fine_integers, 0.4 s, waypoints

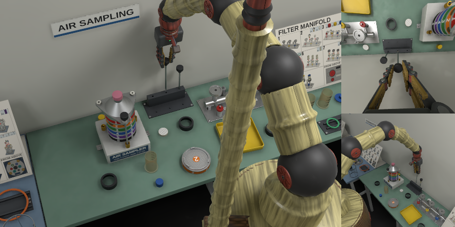R 748 311 248, 17 6 -98, -34 94 0, 26. Base. Camera -508 321 1500, 62 -1 -78, -2 -100 1
74811,31088,24827,-5072,29186,464,2595,0,0,0

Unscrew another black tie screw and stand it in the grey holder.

74801,31033,23129,-5065,29178,469,1804,4,-3,0
